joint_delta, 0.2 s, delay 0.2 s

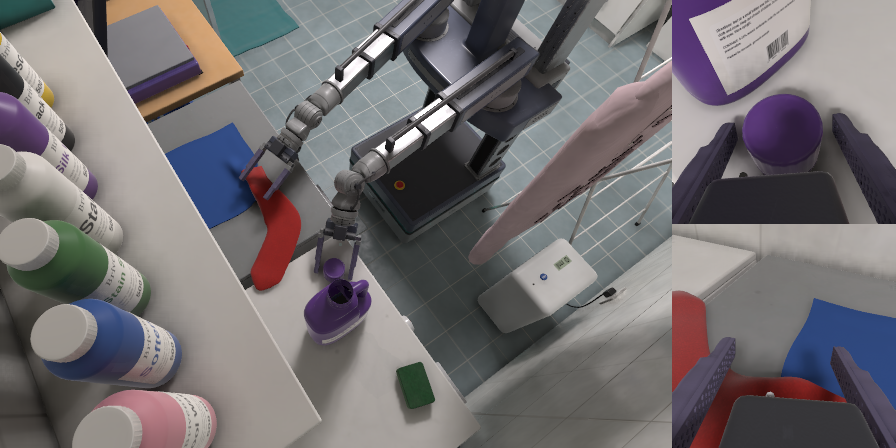R joints -17 89 109 0 -20 0, 837 68 929, 90 27 -34, 29 -96 0, 80. L joints 6 91 109 -41 -51 54, 783 372 870, 57 57 -59, 71 -70 1, 80. Torso joints 522. Camera 975 641 1963, -23 -32 -92, -83 55 2

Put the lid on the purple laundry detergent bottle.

L501501501502501498460
